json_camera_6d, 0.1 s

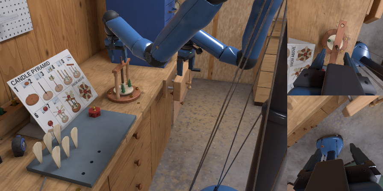R 228 -137 1397, 3 88 48, 68 -37 63, 94. L -127 -188 1314, 9 72 69, 97 9 -23, 60. Base. Camera 692, -3 -88 -48
{"right": {"position": [0.228, -0.137, 1.397], "rotation": [-0.735, -0.308, 0.604, 0.678, -0.372, 0.634], "gripper": 0.094}, "left": {"position": [-0.127, -0.188, 1.314], "rotation": [0.227, -0.688, 0.690, 0.969, 0.092, -0.228], "gripper": 0.060}, "base": [0.000, 0.000, 0.000]}

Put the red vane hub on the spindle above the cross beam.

{"right": {"position": [0.228, -0.137, 1.396], "rotation": [-0.735, -0.308, 0.604, 0.678, -0.373, 0.634], "gripper": 0.094}, "left": {"position": [-0.141, -0.178, 1.288], "rotation": [0.088, -0.700, 0.708, 0.995, 0.025, -0.098], "gripper": 0.060}, "base": [0.000, 0.000, 0.000]}
